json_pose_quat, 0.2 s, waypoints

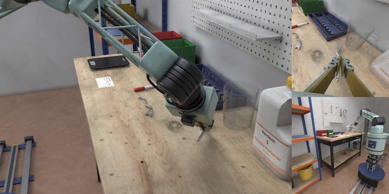R -370 -966 437, 55 -41 -73, -59 -81 1, 5. Base. Camera -1220 -653 970, 89 -12 -43, -15 -99 -2
{"arm": {"position": [-0.370, -0.966, 0.437], "rotation": [0.118, 0.883, -0.289, 0.350], "gripper": 0.005}, "base": [0.000, 0.000, 0.000]}

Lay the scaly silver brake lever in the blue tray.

{"arm": {"position": [-0.343, -0.961, 0.469], "rotation": [0.123, 0.877, -0.311, 0.346], "gripper": 0.000}}
